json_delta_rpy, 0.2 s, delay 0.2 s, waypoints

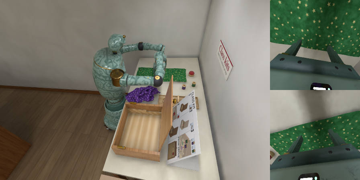R 517 -73 74, -1 1 -100, -90 43 1, 88. L 575 52 71, -1 -1 -100, -90 43 0, 87. Base. Camera 196 -1112 959, 3 71 -70, 97 -18 -14

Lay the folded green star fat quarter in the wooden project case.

{"right": {"position": {"x": 3.2, "y": 12.6, "z": -62.4}, "rotation": {"roll": 0.1, "pitch": -0.4, "yaw": 0.5}}, "left": {"position": {"x": 2.8, "y": 11.1, "z": -62.1}, "rotation": {"roll": 0.0, "pitch": -0.2, "yaw": 0.5}}, "base": {"forward": 0.0, "left": 0.2, "turn_left": -0.1}}
